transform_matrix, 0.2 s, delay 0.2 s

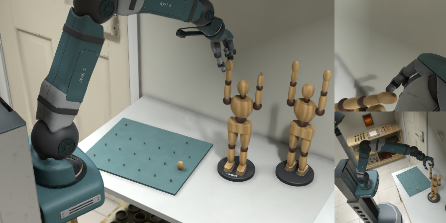R 661 40 402, 11 -25 -96, 91 40 0, 20, tips 16 23 123, 16 72 125, 6 44 71. Camera -394 -1052 1194, 51 67 -54, 80 -60 0
matrix: -0.388 0.915 0.111 0.661 0.880 0.404 -0.250 0.040 -0.274 0.001 -0.962 0.402; gripper: 0.020; thumb: 0.016 0.023 0.123; index: 0.016 0.072 0.125; middle: 0.006 0.044 0.071

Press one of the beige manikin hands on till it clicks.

matrix: -0.397 0.911 0.112 0.671 0.876 0.412 -0.249 0.043 -0.273 0.000 -0.962 0.436; gripper: 0.033; thumb: 0.015 0.013 0.124; index: 0.016 0.080 0.125; middle: 0.006 0.044 0.075
